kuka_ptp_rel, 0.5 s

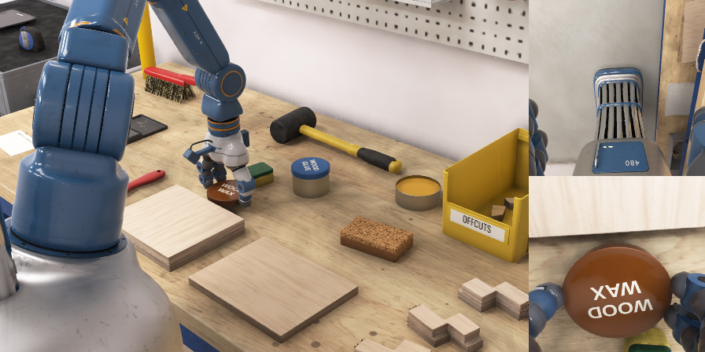R joints 34 47 -39 100 42 27 -88, 254 -567 940, 1 0 -100, 99 -11 1, 80, tips 0 -52 115, 16 50 117, -15 51 117. L joints -31 43 -10 77 -12 69 119, 517 -8 1237, 0 0 -100, 0 -100 0, 115, tips 0 72 116, 15 -71 117, -15 -71 117. Torso joints 349. Camera -808 265 1656, 67 -58 -46, -68 -73 -6

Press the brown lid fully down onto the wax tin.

R: PTP_REL {A1 0.75, A2 -8.15, A3 -3.87, A4 -0.32, A5 -8.23, A6 6.88, A7 -4.71}
R: GRIP(65.6)
R: SET_index({index_x -0.7, index_y -1.1, index_z -0.6})
R: SET_middle({middle_x 0.7, middle_y -0.9, middle_z -0.6})
L: PTP_REL {A1 -0.12, A2 0.13, A3 0.00, A4 -0.15, A5 -0.02, A6 0.09, A7 0.13}
